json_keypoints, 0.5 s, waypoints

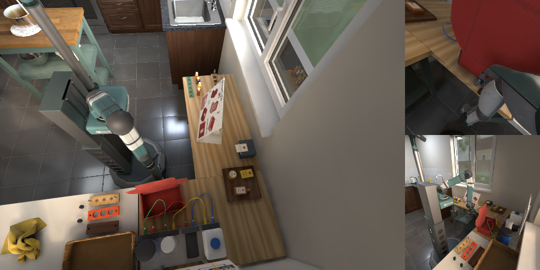R 338 -290 821, 19 25 -95, 25 -95 -20, 35, tips 15 13 111, 15 82 112, 6 44 74. Base. Camera 512 -613 2037, 8 44 -89, 100 -6 6
{"arm": {"points": [314.7, -320.1, 934.3, 331.2, -263.6, 826.2, 344.8, -315.9, 814.9], "thumb": [15.2, 12.5, 110.6], "index": [15.0, 81.6, 112.4], "middle": [5.9, 43.8, 74.0]}, "base": [0.0, 0.0, 0.000]}

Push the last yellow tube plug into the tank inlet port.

{"arm": {"points": [336.4, -331.9, 1053.2, 346.3, -251.5, 958.6, 356.0, -312.0, 931.8], "thumb": [15.3, 4.4, 122.6], "index": [15.2, 89.1, 124.4], "middle": [5.9, 43.8, 74.1]}, "base": [0.7, 0.0, 0.000]}
